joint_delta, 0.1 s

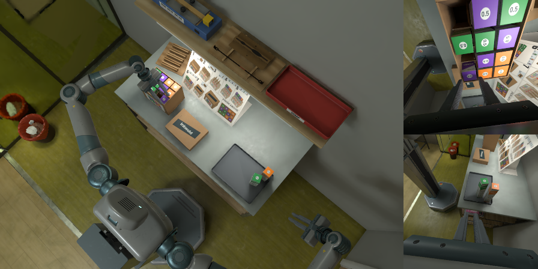R joints 89 78 -80 83 -56 96 -83, 525 -507 263, -2 57 -82, 100 4 0, 16. L joints 92 72 -93 96 118 -77 -67, 566 400 194, 2 -50 -86, 100 4 0, 48. Torso joints 753. Base. Camera 275 -261 1723, 17 22 -96, 68 -74 -5

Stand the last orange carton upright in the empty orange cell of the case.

R501499501499500502501500 L536484477524504509541500 T499 B500500500
